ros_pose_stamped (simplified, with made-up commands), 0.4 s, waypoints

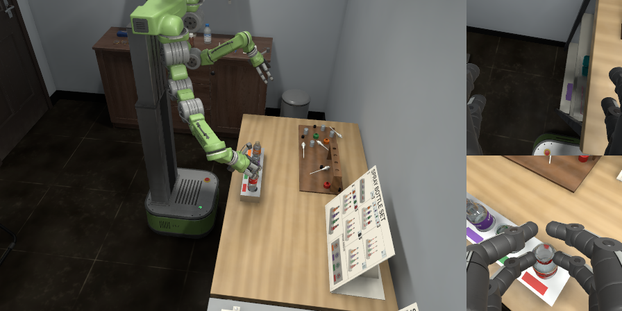R 489 -547 162, 59 44 -67, 59 -81 -1, 7, tips 18 -13 145, 18 10 145, -18 16 146, -18 -16 146. L 498 217 204, 58 9 -81, 15 -99 0, 126, tips 18 74 147, 18 -74 147, -18 -74 147, -18 74 147. Base. Camera 524 -1756 1254, -8 76 -65, 99 12 2
right_pose: {position: {x: 0.4888, y: -0.5466, z: 0.1617}, orientation: {x: -0.870, y: -0.282, z: -0.383, w: 0.128}}
right_gripper: {position: 0.0071}
right_thumb: {thumb_x: 0.0184, thumb_y: -0.0133, thumb_z: 0.1453}
right_index: {index_x: 0.0184, index_y: 0.0098, index_z: 0.1447}
right_middle: {middle_x: -0.0184, middle_y: 0.0163, middle_z: 0.1461}
right_ring: {ring_x: -0.0184, ring_y: -0.0163, ring_z: 0.1461}
left_pose: {position: {x: 0.4982, y: 0.2171, z: 0.2045}, orientation: {x: -0.949, y: -0.071, z: -0.307, w: 0.025}}
left_gripper: {position: 0.1261}
left_thumb: {thumb_x: 0.0184, thumb_y: 0.0740, thumb_z: 0.1466}
left_index: {index_x: 0.0184, index_y: -0.0740, index_z: 0.1466}
left_middle: {middle_x: -0.0184, middle_y: -0.0740, middle_z: 0.1466}
left_ring: {ring_x: -0.0184, ring_y: 0.0740, ring_z: 0.1466}
base: {forward: 0.0000, left: 0.0000, turn_left: 0.000}

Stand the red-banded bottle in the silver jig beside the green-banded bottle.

right_pose: {position: {x: 0.4871, y: -0.5481, z: 0.1324}, orientation: {x: -0.871, y: -0.282, z: -0.382, w: 0.128}}
right_gripper: {position: 0.0000}
right_thumb: {thumb_x: 0.0184, thumb_y: -0.0065, thumb_z: 0.1427}
right_index: {index_x: 0.0184, index_y: 0.0012, index_z: 0.1408}
right_middle: {middle_x: -0.0184, middle_y: 0.0023, middle_z: 0.1407}
right_ring: {ring_x: -0.0184, ring_y: -0.0023, ring_z: 0.1409}
left_pose: {position: {x: 0.4982, y: 0.2168, z: 0.2046}, orientation: {x: -0.949, y: -0.071, z: -0.307, w: 0.025}}
left_index: {index_x: 0.0184, index_y: -0.0741, index_z: 0.1465}
left_middle: {middle_x: -0.0184, middle_y: -0.0741, middle_z: 0.1465}
left_ring: {ring_x: -0.0184, ring_y: 0.0741, ring_z: 0.1465}
base: {forward: 0.0001, left: 0.0000, turn_left: 0.000}
